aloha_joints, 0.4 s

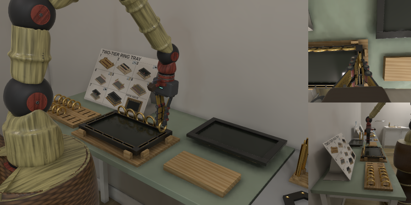R joints 7 9 36 96 5 39 -14, 547 -44 91, 0 5 -100, 6 -100 -5, 7. Torso joints 248. Base. Camera -325 -807 635, 68 63 -37, 69 -73 2
[0.114, 0.166, 0.635, 1.668, 0.082, 0.682, -0.240, 0.05, 0.248, 0.000, 0.000, 0.000]

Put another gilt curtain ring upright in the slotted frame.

[0.112, 0.198, 0.657, 1.658, 0.092, 0.634, -0.249, 0.15, 0.248, 0.000, 0.000, 0.000]
